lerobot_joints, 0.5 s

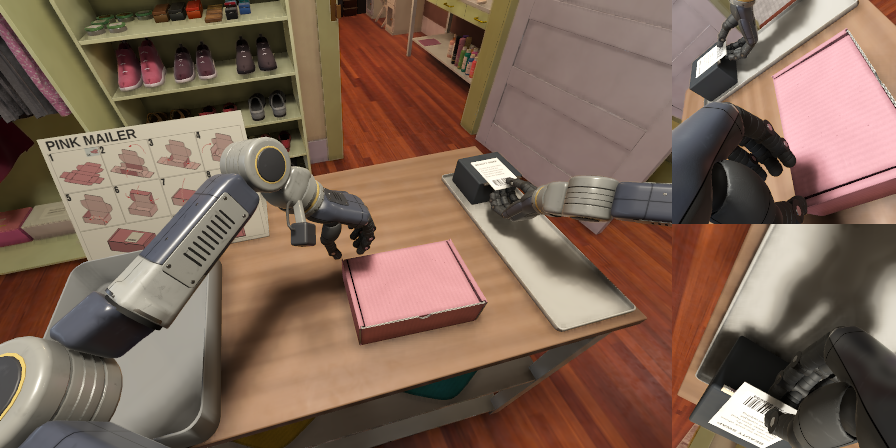R joints 53 94 -114 91 45 -37 -108, 651 -305 81, 99 -4 -11, -11 1 -99, 6, tips 15 36 125, 21 57 126, 4 57 126, -13 60 121, -27 60 109. L joints 47 88 -78 88 111 -74 -40, 489 123 150, -1 0 -100, -18 98 0, 26, tips 15 -27 124, 21 -67 125, 4 -67 125, -13 -68 121, -28 -70 109. Torso joints 510. Base. Camera 154 183 584, 68 -8 -73, -18 -98 -5
{"right_j1.pos": 52.8, "right_j2.pos": 94.2, "right_j3.pos": -114.0, "right_j4.pos": 90.7, "right_j5.pos": 44.8, "right_j6.pos": -36.8, "right_j7.pos": -108.2, "right_grip.pos": 6, "right_thumb_x.pos": 15.0, "right_thumb_y.pos": 36.3, "right_thumb_z.pos": 124.6, "right_index_x.pos": 20.9, "right_index_y.pos": 57.4, "right_index_z.pos": 125.6, "right_middle_x.pos": 3.9, "right_middle_y.pos": 57.2, "right_middle_z.pos": 125.5, "right_ring_x.pos": -12.7, "right_ring_y.pos": 60.2, "right_ring_z.pos": 121.2, "right_little_x.pos": -27.5, "right_little_y.pos": 60.3, "right_little_z.pos": 108.9, "left_j1.pos": 47.0, "left_j2.pos": 87.5, "left_j3.pos": -77.5, "left_j4.pos": 87.7, "left_j5.pos": 110.7, "left_j6.pos": -73.5, "left_j7.pos": -40.3, "left_grip.pos": 27, "left_thumb_x.pos": 14.6, "left_thumb_y.pos": -26.7, "left_thumb_z.pos": 124.3, "left_index_x.pos": 20.9, "left_index_y.pos": -67.5, "left_index_z.pos": 125.4, "left_middle_x.pos": 4.3, "left_middle_y.pos": -67.4, "left_middle_z.pos": 124.9, "left_ring_x.pos": -12.6, "left_ring_y.pos": -68.2, "left_ring_z.pos": 121.4, "left_little_x.pos": -27.7, "left_little_y.pos": -70.1, "left_little_z.pos": 109.1, "t1.pos": 510.0, "forward.pos": 0.0, "left.pos": 0.0, "turn_left.pos": 0.0}

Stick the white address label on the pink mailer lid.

{"right_j1.pos": 52.8, "right_j2.pos": 94.2, "right_j3.pos": -114.0, "right_j4.pos": 90.7, "right_j5.pos": 44.9, "right_j6.pos": -36.8, "right_j7.pos": -108.2, "right_grip.pos": 0, "right_thumb_x.pos": 16.0, "right_thumb_y.pos": 47.1, "right_thumb_z.pos": 122.1, "right_index_x.pos": 21.0, "right_index_y.pos": 49.7, "right_index_z.pos": 124.0, "right_middle_x.pos": 3.8, "right_middle_y.pos": 50.8, "right_middle_z.pos": 124.0, "right_ring_x.pos": -12.7, "right_ring_y.pos": 47.6, "right_ring_z.pos": 121.3, "right_little_x.pos": -27.5, "right_little_y.pos": 49.3, "right_little_z.pos": 109.0, "left_j1.pos": 47.0, "left_j2.pos": 87.5, "left_j3.pos": -77.5, "left_j4.pos": 87.7, "left_j5.pos": 110.7, "left_j6.pos": -73.5, "left_j7.pos": -40.4, "left_grip.pos": 27, "left_thumb_x.pos": 14.7, "left_thumb_y.pos": -26.4, "left_thumb_z.pos": 124.4, "left_index_x.pos": 21.0, "left_index_y.pos": -67.3, "left_index_z.pos": 124.9, "left_middle_x.pos": 4.3, "left_middle_y.pos": -67.2, "left_middle_z.pos": 124.8, "left_ring_x.pos": -12.7, "left_ring_y.pos": -68.2, "left_ring_z.pos": 121.4, "left_little_x.pos": -27.8, "left_little_y.pos": -69.9, "left_little_z.pos": 109.1, "t1.pos": 510.0, "forward.pos": 0.0, "left.pos": 0.0, "turn_left.pos": 0.0}
